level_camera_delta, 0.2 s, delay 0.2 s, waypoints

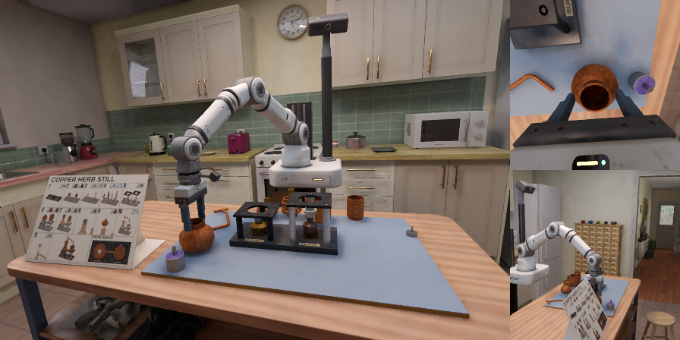R -205 302 745, 0 100 0, -28 0 -96, 77. Base. Camera 402, -1 20 98, 100 7 0

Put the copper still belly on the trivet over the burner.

R500500500499500499476 B500500500
